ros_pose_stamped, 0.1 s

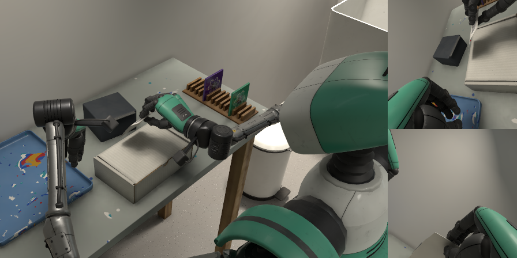R 561 -16 1031, 79 2 -62, 62 3 79, 0, tips 15 40 124, 21 51 125, 5 53 125, -12 52 121, -27 49 109. L 581 187 1003, -1 10 -100, -67 74 8, 7, tips 15 -36 125, 21 -57 126, 4 -58 125, -13 -58 122, -28 -60 109. Base. Camera -78 606 1732, 47 -61 -63, -74 -66 8
right_pose: {position: {x: 0.5607, y: -0.0164, z: 1.0311}, orientation: {x: 0.622, y: 0.649, z: 0.312, w: 0.307}}
right_gripper: {position: 0.0000}
right_thumb: {thumb_x: 0.0152, thumb_y: 0.0402, thumb_z: 0.1236}
right_index: {index_x: 0.0212, index_y: 0.0512, index_z: 0.1251}
right_middle: {middle_x: 0.0046, middle_y: 0.0526, middle_z: 0.1249}
right_ring: {ring_x: -0.0123, ring_y: 0.0520, ring_z: 0.1206}
right_little: {little_x: -0.0273, little_y: 0.0494, little_z: 0.1094}
left_pose: {position: {x: 0.5807, y: 0.1870, z: 1.0027}, orientation: {x: -0.359, y: 0.932, z: 0.046, w: 0.013}}
left_gripper: {position: 0.0065}
left_thumb: {thumb_x: 0.0149, thumb_y: -0.0358, thumb_z: 0.1245}
left_index: {index_x: 0.0213, index_y: -0.0570, index_z: 0.1256}
left_middle: {middle_x: 0.0039, middle_y: -0.0578, middle_z: 0.1254}
left_ring: {ring_x: -0.0126, ring_y: -0.0580, ring_z: 0.1219}
left_little: {little_x: -0.0277, little_y: -0.0598, little_z: 0.1095}
base: {forward: 0.0000, left: 0.0000, turn_left: 0.000}

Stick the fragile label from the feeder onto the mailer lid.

right_pose: {position: {x: 0.5549, y: -0.0144, z: 1.0301}, orientation: {x: 0.620, y: 0.651, z: 0.315, w: 0.304}}
right_gripper: {position: 0.0001}
right_thumb: {thumb_x: 0.0152, thumb_y: 0.0474, thumb_z: 0.1213}
right_index: {index_x: 0.0202, index_y: 0.0461, index_z: 0.1229}
right_middle: {middle_x: 0.0042, middle_y: 0.0508, middle_z: 0.1240}
right_ring: {ring_x: -0.0120, ring_y: 0.0519, ring_z: 0.1207}
left_pose: {position: {x: 0.5809, y: 0.1871, z: 1.0024}, orientation: {x: -0.359, y: 0.932, z: 0.046, w: 0.013}}
left_gripper: {position: 0.0060}
left_thumb: {thumb_x: 0.0151, thumb_y: -0.0359, thumb_z: 0.1245}
left_index: {index_x: 0.0213, index_y: -0.0570, index_z: 0.1257}
left_middle: {middle_x: 0.0039, middle_y: -0.0574, middle_z: 0.1246}
left_little: {little_x: -0.0278, little_y: -0.0603, little_z: 0.1094}
base: {forward: 0.0000, left: 0.0001, turn_left: 0.000}
